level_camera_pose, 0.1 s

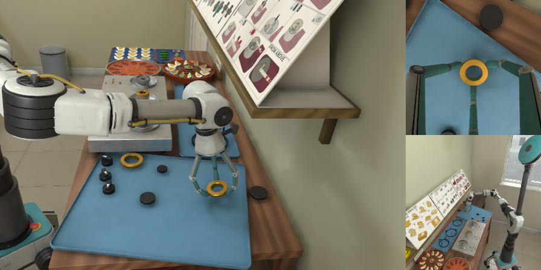R 90 624 725, 22 97 5, 0 5 -100, 56, tips 0 -33 198, 30 18 199, -30 18 199. Base. Camera 665, 4 53 85, 100 -8 0
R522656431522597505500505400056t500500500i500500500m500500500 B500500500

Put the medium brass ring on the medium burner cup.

R521649431533594508501508400042t500515497i480488494m521489494
